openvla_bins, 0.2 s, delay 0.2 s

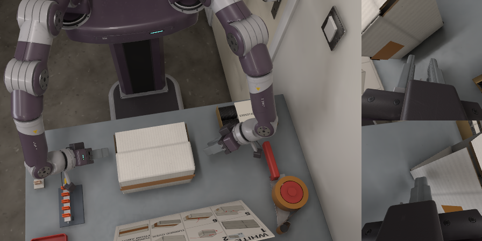R -254 107 1196, 69 -10 71, 70 -13 -70, 0. L 98 92 1195, -67 37 64, 45 -48 76, 26. Base. Camera 1205, 1 -42 -91

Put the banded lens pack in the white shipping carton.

122 111 136 133 128 128 0 141 114 131 147 114 81 100 128 128 128
